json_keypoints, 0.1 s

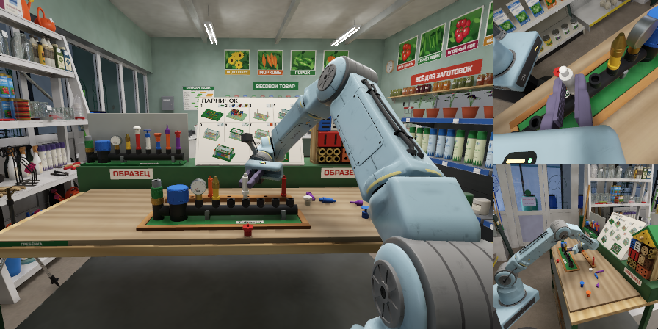R 502 -156 117, -24 90 -36, 97 25 0, 13. Base. Camera 42 324 288, 67 -72 -18, -73 -69 0
{"arm": {"points": [530.2, -264.6, 159.6, 485.8, -160.3, 116.8, 517.9, -151.9, 117.0]}, "base": [0.0, 0.0, 0.000]}

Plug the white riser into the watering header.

{"arm": {"points": [529.2, -265.2, 154.2, 487.8, -160.0, 111.8, 514.0, -153.1, 112.0]}, "base": [-0.1, 0.0, 0.000]}
